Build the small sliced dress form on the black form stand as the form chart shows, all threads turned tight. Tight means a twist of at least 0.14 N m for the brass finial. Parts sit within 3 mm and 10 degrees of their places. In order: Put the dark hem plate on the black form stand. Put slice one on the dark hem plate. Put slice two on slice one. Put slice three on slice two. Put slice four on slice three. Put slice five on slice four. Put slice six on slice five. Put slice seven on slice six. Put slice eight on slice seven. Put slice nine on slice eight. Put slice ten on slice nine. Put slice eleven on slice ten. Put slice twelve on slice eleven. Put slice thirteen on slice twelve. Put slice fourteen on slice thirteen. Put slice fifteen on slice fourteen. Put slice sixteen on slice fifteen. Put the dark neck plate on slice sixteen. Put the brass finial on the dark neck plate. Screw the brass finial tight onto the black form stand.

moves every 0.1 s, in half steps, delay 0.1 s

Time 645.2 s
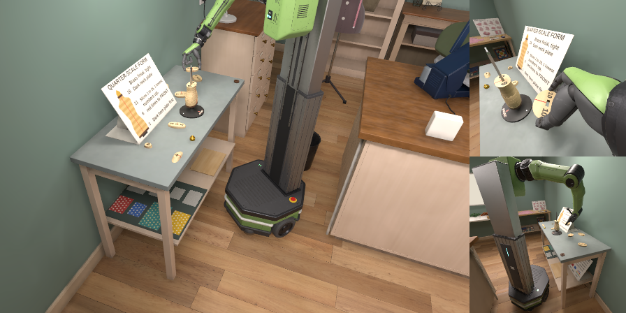C539 R455709694523581447409499458046t515506624i514589625m506544563r490542556e506617756

R490430432496464500500
R490428432496464500500
R492426432497464501500
R495422431499462502500
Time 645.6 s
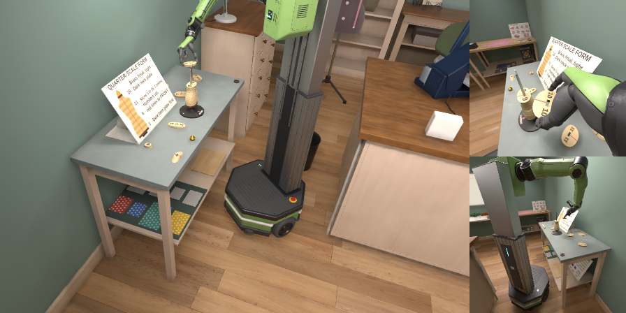C539 R453694681536580453423497436046t515506624i514589625m506544563r490542556e492604750

R496420432499462502500
R499418435499464502500
R501416436501464503500
R507412438503464503500
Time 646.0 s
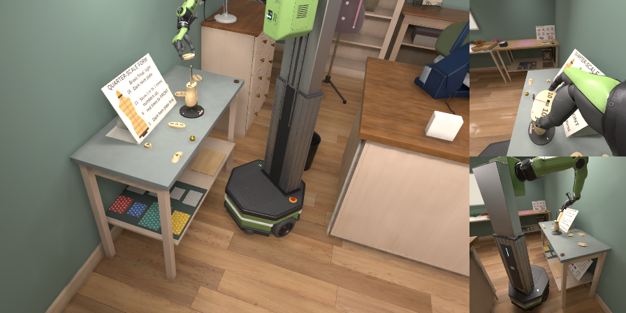C539 R453677668546581464443497418046t515506624i514589625m506544563r490542556e481589740

R511408440503464503500
R517408446503464503500
R519418456503468503500
R519434469503476503500
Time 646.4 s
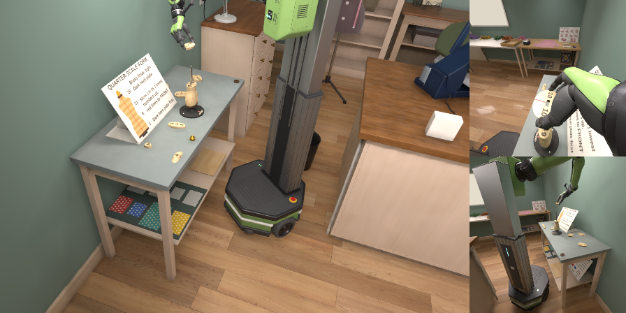C539 R456659657551583480466498406046t515506624i514589625m506544563r490542556e475573728

R514458482501484503500
hold
R502496501500498500500
Rt500513500i502487501m500501499r500501500
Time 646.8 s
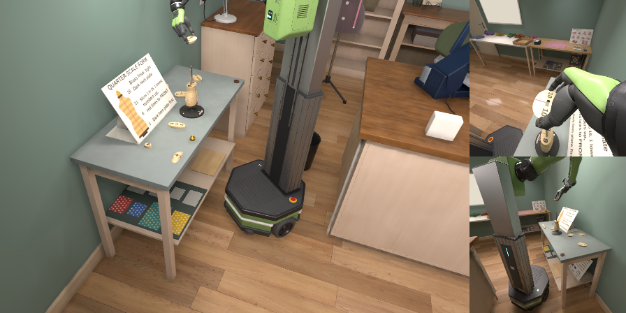C539 R458654655552584484473499404046t515506624i514589625m506544563r490542556e475568726

hold
R501504498
R501514498e500514500
R500530500e500532500
